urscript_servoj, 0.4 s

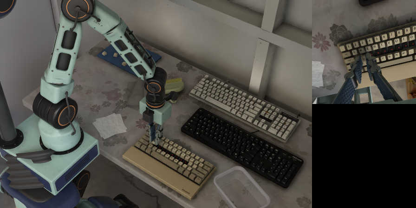R joints 2 17 -44 136 22 34 -63, 271 -216 59, 0 1 -100, 0 -100 -1, 12. Torso joints 251. Base. Camera -599 -873 1332, 56 42 -71, 60 -80 0
servoj([0.0303, 0.3004, -0.7680, 2.3678, 0.3850, 0.5944, -1.0968])
rq_move(232)
set_torso([0.251])
set_base([0.000, 0.000, 0.0000])

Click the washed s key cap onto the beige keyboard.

servoj([0.0187, 0.3147, -0.7885, 2.3654, 0.4046, 0.5947, -1.1225])
rq_move(255)
